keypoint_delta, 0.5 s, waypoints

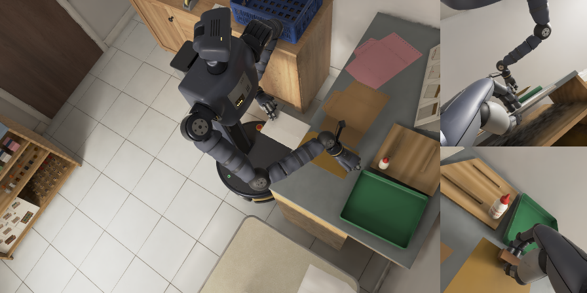R 172 1585 503, 1 100 -1, 83 -1 -56, 15, tips 15 30 124, 24 60 125, 6 60 125, -10 43 56, -22 42 50. L -156 1646 798, 45 50 -74, -26 87 43, 5, tips 15 -36 123, 23 -56 124, 6 -58 125, -10 -43 56, -22 -41 51. Base. Camera 2454, -23 90 37, 97 25 0

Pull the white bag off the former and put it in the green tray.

R438484412510501495486501511t501518494i499491497m499492497r500500500l501499500 L522476484502495497499504502t502485494i498507498m499510495r500500500l501501501 B500500500
